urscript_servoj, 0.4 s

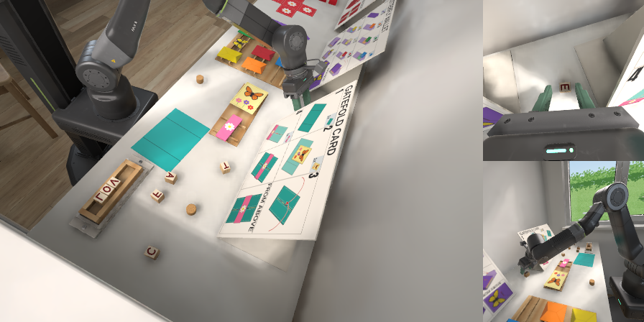R joints -18 41 75 -35 42 63, 730 74 53, 53 -23 -82, -40 -92 0, 46. Torso joints 227. Base. Camera 585 -544 622, 0 53 -85, 96 25 15
servoj([-0.3166, 0.7152, 1.3043, -0.6071, 0.7344, 1.1054])
rq_move(149)
set_torso([0.227])
set_base([0.000, 0.000, 0.0000])

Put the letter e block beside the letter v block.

servoj([-0.2984, 0.7440, 1.3154, -0.6233, 0.6887, 1.1102])
